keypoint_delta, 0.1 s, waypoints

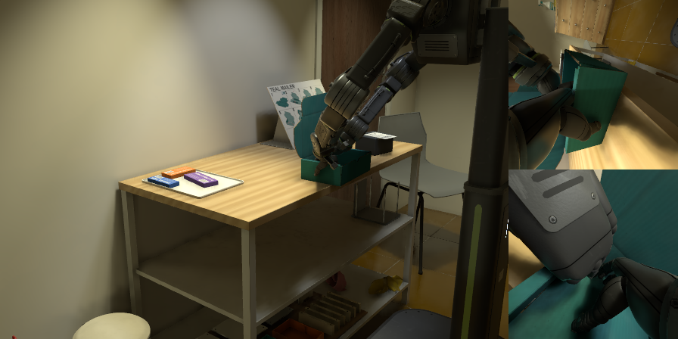R 254 525 1778, -1 100 0, -83 0 55, 79, tips 13 -5 104, 17 84 105, 4 89 104, -11 84 102, -23 83 88. L 211 506 1724, -44 81 38, -66 -1 -75, 4, tips 13 -38 102, 17 -55 104, 4 -54 105, -11 -53 101, -23 -53 91. Base. Camera 1339, 0 27 96, 100 1 0

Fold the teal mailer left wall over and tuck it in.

R502512501493498506518502490t501502501i500500500m498485503r500500500l500501500 L500506499497499498503499504t500501500i500499500m500499500r500498500l500499500 B500500500
